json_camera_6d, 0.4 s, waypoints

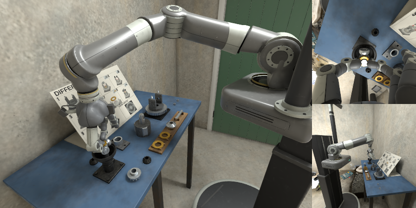R -187 138 586, 5 88 47, -3 -47 88, 13, tips 0 -19 153, 30 109 168, 0 18 155, -30 108 169. Base. Camera 520, -7 -88 -47
{"arm": {"position": [-0.187, 0.138, 0.586], "rotation": [-0.998, 0.060, 0.000, -0.028, -0.470, 0.882], "gripper": 0.013, "thumb": [0.000, -0.019, 0.153], "index": [0.030, 0.109, 0.168], "middle": [0.000, 0.018, 0.155], "ring": [-0.030, 0.108, 0.169]}, "base": [0.000, 0.000, 0.000]}

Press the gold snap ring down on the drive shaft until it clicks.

{"arm": {"position": [-0.187, 0.141, 0.589], "rotation": [-0.998, 0.070, 0.005, -0.028, -0.475, 0.879], "gripper": 0.012, "thumb": [0.000, -0.019, 0.152], "index": [0.030, 0.111, 0.167], "middle": [0.000, 0.017, 0.155], "ring": [-0.030, 0.110, 0.167]}, "base": [0.000, 0.000, 0.000]}
